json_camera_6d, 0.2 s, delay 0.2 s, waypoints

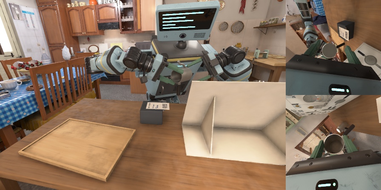R 148 -80 613, 92 37 12, -34 59 73, 62. L 254 -109 693, -90 41 12, 40 91 -15, 80. Base. Camera 389, -3 -93 -37
{"right": {"position": [0.148, -0.080, 0.613], "rotation": [-0.202, 0.711, -0.674, -0.338, 0.595, 0.729], "gripper": 0.062}, "left": {"position": [0.254, -0.109, 0.693], "rotation": [0.168, 0.084, 0.982, 0.396, 0.907, -0.146], "gripper": 0.080}, "base": [0.000, 0.000, 0.000]}

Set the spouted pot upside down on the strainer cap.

{"right": {"position": [0.149, -0.081, 0.614], "rotation": [-0.201, 0.713, -0.672, -0.335, 0.595, 0.731], "gripper": 0.052}, "left": {"position": [0.254, -0.109, 0.693], "rotation": [0.168, 0.085, 0.982, 0.396, 0.907, -0.146], "gripper": 0.080}, "base": [0.000, 0.000, 0.000]}
